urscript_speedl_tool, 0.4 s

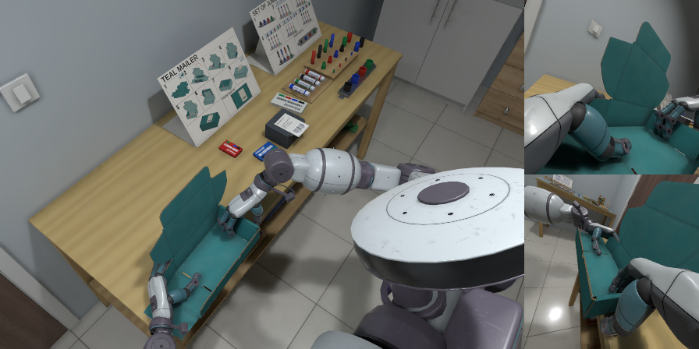R -38 1109 651, -3 99 -13, -93 -7 -37, 62, tips 21 18 154, 30 99 155, 6 102 155. L -214 1123 505, 46 43 77, 70 36 -62, 65, tips 39 -20 152, 30 -105 154, 6 -105 154. Base. Camera 1920, 2 79 62, 100 -2 0

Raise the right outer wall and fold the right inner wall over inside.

speedl(in_tool([-0.013, 0.008, 0.007, 0.11, -0.09, -0.52]), a=5) # right
rq_move(137) # right
set_thumb([0.000, 0.010, 0.000]) # right
set_index([0.000, -0.004, 0.001]) # right
set_middle([0.000, 0.003, 0.001]) # right
speedl(in_tool([0.000, 0.000, 0.000, 0.00, 0.00, 0.00]), a=5) # left
rq_move(93) # left
set_thumb([0.000, 0.000, 0.000]) # left
set_index([0.000, 0.000, 0.000]) # left
set_middle([0.000, 0.000, 0.000]) # left
set_base([0.000, 0.000, 0.000])
